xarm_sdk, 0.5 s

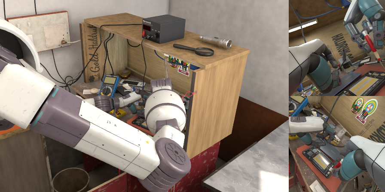R 742 -21 859, 0 8 -100, 84 55 4, 0, tips 22 44 153, 24 70 155, 9 56 79. L 791 97 827, 69 -31 -65, -65 11 -75, 0, tips 24 -45 133, 27 -72 136, 9 -54 92. Base. Camera -74 -853 1592, 58 66 -47, 76 -65 3
right.set_servo_cartesian([741.7, -20.9, 858.5, 177.6, -3.9, 123.5])
right.set_gripper_position(0)
right.move_thumb(21.7, 43.6, 152.7)
right.move_index(24.4, 69.8, 154.6)
right.move_middle(8.8, 55.7, 78.7)
left.set_servo_cartesian([790.6, 97.2, 827.2, -131.0, -7.3, -107.9])
left.set_gripper_position(0)
left.move_thumb(23.9, -45.1, 132.9)
left.move_index(26.9, -71.8, 135.7)
left.move_middle(8.7, -54.1, 92.5)
base.move(0.0, 0.0, 0.0)

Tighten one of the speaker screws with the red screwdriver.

right.set_servo_cartesian([741.6, -20.8, 854.1, 177.6, -3.9, 123.5])
right.move_thumb(24.0, 56.7, 148.6)
right.move_index(26.4, 56.3, 149.8)
left.set_servo_cartesian([790.5, 97.1, 827.1, -131.0, -7.3, -107.9])
left.move_thumb(23.6, -44.7, 133.1)
left.move_index(26.7, -72.1, 135.6)
left.move_middle(8.7, -54.1, 92.6)
base.move(0.1, -0.1, 0.0)
